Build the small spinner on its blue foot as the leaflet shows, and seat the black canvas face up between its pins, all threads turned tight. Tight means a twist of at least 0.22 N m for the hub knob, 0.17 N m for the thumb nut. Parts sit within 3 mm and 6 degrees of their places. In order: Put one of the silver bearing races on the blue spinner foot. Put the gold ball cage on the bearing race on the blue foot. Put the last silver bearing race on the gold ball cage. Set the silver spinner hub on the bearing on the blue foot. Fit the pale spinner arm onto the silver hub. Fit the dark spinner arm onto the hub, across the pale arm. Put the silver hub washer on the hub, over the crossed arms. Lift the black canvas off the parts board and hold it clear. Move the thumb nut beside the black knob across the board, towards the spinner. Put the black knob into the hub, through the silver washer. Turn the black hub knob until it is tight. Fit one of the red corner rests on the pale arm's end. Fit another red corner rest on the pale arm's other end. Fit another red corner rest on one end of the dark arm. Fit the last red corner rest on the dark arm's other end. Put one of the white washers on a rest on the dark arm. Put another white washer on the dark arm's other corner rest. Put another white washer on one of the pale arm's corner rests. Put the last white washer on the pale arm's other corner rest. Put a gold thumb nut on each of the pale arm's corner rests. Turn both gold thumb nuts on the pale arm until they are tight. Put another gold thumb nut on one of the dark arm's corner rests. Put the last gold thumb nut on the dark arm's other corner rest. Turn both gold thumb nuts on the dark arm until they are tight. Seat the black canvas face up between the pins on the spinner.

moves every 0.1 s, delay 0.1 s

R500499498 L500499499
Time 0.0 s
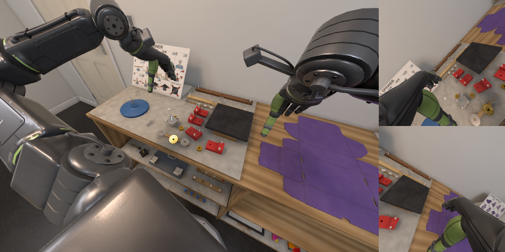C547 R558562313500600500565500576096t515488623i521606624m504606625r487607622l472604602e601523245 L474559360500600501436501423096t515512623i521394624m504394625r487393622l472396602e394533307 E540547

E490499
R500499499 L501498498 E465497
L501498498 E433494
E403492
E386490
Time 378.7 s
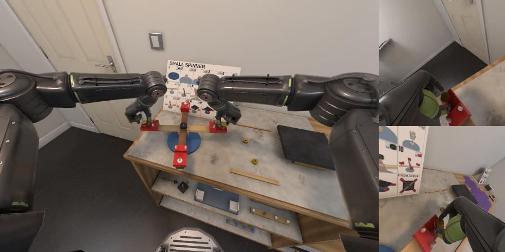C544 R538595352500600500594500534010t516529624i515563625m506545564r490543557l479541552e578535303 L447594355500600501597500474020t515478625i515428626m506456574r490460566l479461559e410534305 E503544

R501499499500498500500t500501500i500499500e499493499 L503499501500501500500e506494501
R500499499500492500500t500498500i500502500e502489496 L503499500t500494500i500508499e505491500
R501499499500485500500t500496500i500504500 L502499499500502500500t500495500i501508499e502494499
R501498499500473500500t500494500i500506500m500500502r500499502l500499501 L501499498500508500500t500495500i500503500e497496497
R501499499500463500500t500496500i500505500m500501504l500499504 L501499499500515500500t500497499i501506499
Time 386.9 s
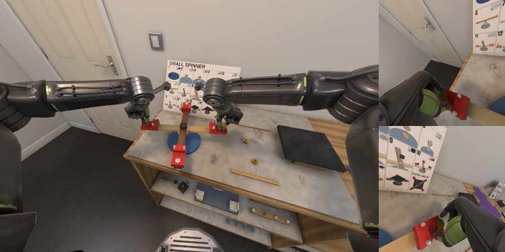C544 R538595350500600500578500562019t515522624i516570625m507544568r490541561l478540555e583531300 L448594357500600501563500423010t516471625i515435625m506457574r490460566l479461560e400537299 E503544

R500499498500450500500r500500502l500499503 L500498498500552500500t500486495i502515495m500500497l501500497
R500499498500451500500r500500502 L500498499500551500500t499485496m500500497r500500497
R501499499500453501500r500500502 L500499500500548500500m500500497r500500497l501500498e477506476
R501500500500458501500m500500501r500500502l500500501 L500499500501544499500t499486496m500500497r500500497l500500498
R501500500501461501500 L500498500501541499500m500500497r500500497l500500498
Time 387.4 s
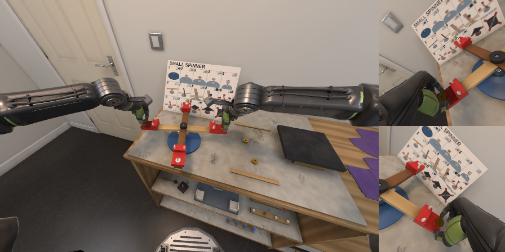C543 R538595350500600499501501600020t515522624i516570625m507544573r490540565l478539558e603534290 L448593357499600500478500403008t516469624i515437625m507457569r490460561l479461556e384540286 E503544

R500499500501462501500e516507487 L499498500500539499500
R501499500500463500500 L499498500500539499500m500500497r500499497l500499498
R501499499500463500500 L500499500500539500500e503516507
R500499499500463500500 L501499499500539500500e509524515
R500498500501462500500e500523505 L500499499500539500500m500499498r499499499l500499498
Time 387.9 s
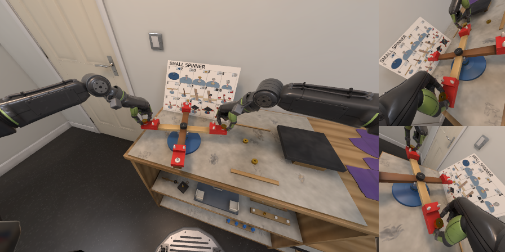C543 R538595350500600499436500577020t515522624i516570625m507544574r490540566l478539559e611539284 L448594357500600500418500443008t516469624i515436625m507457565r491459558l479460553e382546284 E503544

R500499499501461500500e495535511 L500499499500540500500
R501500498500459500500e488537517 L501499499501541500500
R501499499500455500500 L502498499501541500500m500499499r500499499l500499499e528505527
R501500499500453500500 L502499499500534500500
R500501498500454500500e467505526 L501501498500519500500
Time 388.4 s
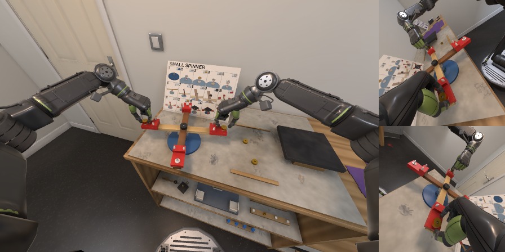C544 R538596350500600499400500510020t515522624i516570625m507544574r490540566l478539559e607553290 L448594357500600501401500514009t516470624i515437625m507455563r490458556l478458551e392552295 E503544

R499497499501463500500
R500498498501480500500
L502499498500500501500t499484495r500499500
L502498498t499486495i502511497
Li502512497
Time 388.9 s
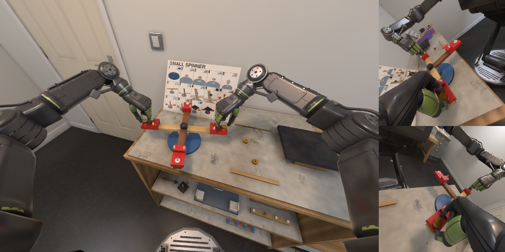C544 R538595350500600500406500467020t515522624i516570625m507544574r490540566l478539559e596555298 L448594357501600500403500524009t516471624i515438625m507455563r490457556l478458551e396553298 E503544

Lt499484495
Rt500503500i500499500 Lt500486496i502511497
R502499498500501500500t500504501i500497501 Lt500494499i501504499
R503500496500503500500t500504500 L502499499500499500500t500501500i500499500
R503500496500503500500t500504500i500496500 Lt500503500i500497500
R502499498500502500500t500505500i500494500 L501499499500498501500t500504500i500495500
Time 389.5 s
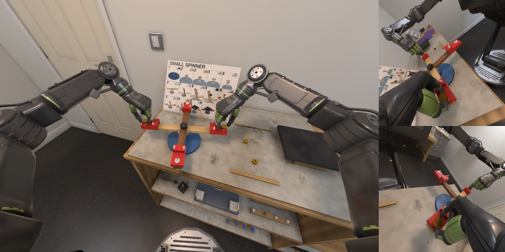C544 R538595350500600500405500469015t515526625i516568626m507544574r490540566l478539559e597555297 L448593357501600500403501524011t516472624i516437625m507455563r490457556l478458551e396553298 E503544

R501499499500506500500 L500499499500493501500
R501499499500513500500t500504500i499500500 L499499500500486500500t500502500
R502500499500524500500t500501500i500496499 L500499500501473500500i499498500m500501503r500502502l500501502
R502499499500535500500t500506498i501490497m500500499r500500499e524495481 L500498500501461500500t499501500i499498500m500502507r500503504l500501503e475495476
R501499498501539500500t501511496i502483495m500500497r500500497l501501498 L500498499500456500500m500502507r500503504l501502506e476488475
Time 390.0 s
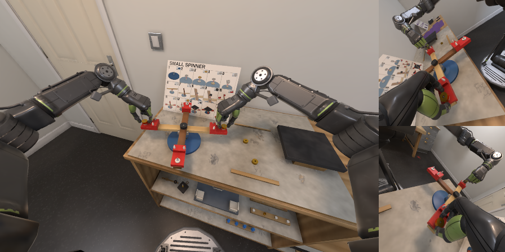C544 R538596349500600499400500490010t515530625i515566626m507544574r490540566l478539559e602555293 L448594357500600500400500500018t516476624i516432625m507455563r490457557l478458551e391554294 E503544

R501498499501538500500t502515495i503481494 L500498499500457500500i500498500m500501507r500501506l500501504
R502499499500538500500t502513496m500500497r500500497l501501497e515483484 L501498499500457500500m499500505
R503499500500538500500m500500497r500500497 L501498500500458499500m499499503l500500502
R504499500500537500500t502510497m500500497l500500498 L502499499500460499500m500499502r500500502e496488493
R504499500501536500500i502483495m500500497r500500497l500500498 L502498499500460500500r500500502
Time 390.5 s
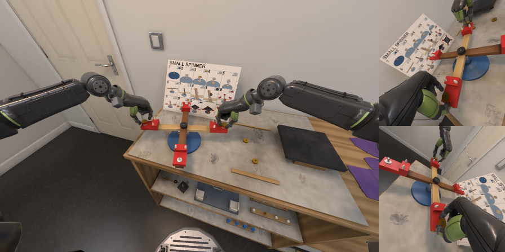C544 R538595350500600499419500558004t515534623i516564625m507544570r490541562l479540556e612547284 L448593358500600500431500428019t515477624i515429625m506457573r490460564l478460557e382547284 E503544

R505499500501537500500m500500497l500500498e498484499 L502498499500459501500l500500501e505488506
R505499500500538500500m500500497r500501497l500501498e494485504 L502499499500458500500
R505499500500540499500 L502498500501455500500l501500501
R506500499500545498500t499510497i502483494m500500497r499501498l500501498 L501499500500450500500e525490525
R506498500500550499500 L502498499500445500500
